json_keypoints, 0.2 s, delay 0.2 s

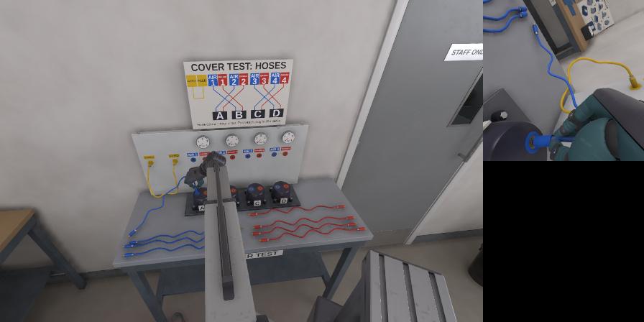R 544 -539 975, 19 -33 -92, 86 51 0, 7, tips 20 45 120, 21 58 122, 4 74 123, -12 75 119, -28 76 108. Base. Head -64 35. Camera -9 91 1696, 35 -74 -58, -90 -43 0
{"arm": {"points": [520.9, -499.4, 1085.8, 532.6, -546.0, 975.0, 555.7, -532.4, 975.0], "thumb": [20.5, 44.5, 119.6], "index": [21.3, 58.5, 121.8], "middle": [4.3, 74.1, 123.3], "ring": [-12.1, 74.7, 119.2], "little": [-28.0, 75.5, 107.5]}, "base": [0.0, 0.0, 0.000], "head": [-1.123, 0.615]}

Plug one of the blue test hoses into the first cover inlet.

{"arm": {"points": [518.9, -498.2, 1079.3, 532.9, -542.9, 968.3, 550.1, -532.7, 968.2], "thumb": [26.3, 66.6, 105.2], "index": [20.6, 47.0, 117.6], "middle": [4.4, 73.6, 122.5], "ring": [-12.6, 73.4, 119.2], "little": [-27.6, 76.1, 107.6]}, "base": [0.1, -0.1, 0.000]}
